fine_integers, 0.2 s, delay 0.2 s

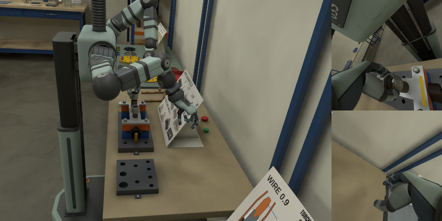R 408 -429 250, 0 0 -100, 90 -43 0, 40, tips 13 13 105, 20 66 106, 6 65 105, -9 34 55. L 223 -24 195, 1 0 -100, 72 70 0, 38, tips 13 -13 105, 20 -63 105, 5 -63 105, -8 -36 48. Base. Camera 131 -1363 808, 17 87 -46, 98 -15 8
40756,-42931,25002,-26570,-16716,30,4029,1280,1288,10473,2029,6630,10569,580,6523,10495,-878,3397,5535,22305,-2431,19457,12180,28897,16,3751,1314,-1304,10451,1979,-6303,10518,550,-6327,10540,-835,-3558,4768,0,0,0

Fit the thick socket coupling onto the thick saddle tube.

40774,-42984,24990,-26576,-16715,33,4031,1279,1250,10473,2025,6597,10566,576,6481,10488,-880,3408,5484,22378,-2701,19216,12015,28520,78,2252,1379,-2487,10270,1903,-5671,10420,548,-5713,10400,-831,-3521,4793,-18,2,-1
